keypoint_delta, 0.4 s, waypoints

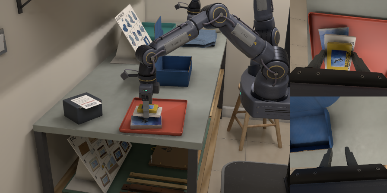R 223 531 1990, -13 99 3, 20 -1 98, 33. L -4 652 1348, 0 100 0, 16 0 99, 73. Base. Camera 1540, -1 40 92, 100 2 0

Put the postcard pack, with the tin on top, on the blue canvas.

R500500500 L491500490487500496514500503 B500500500
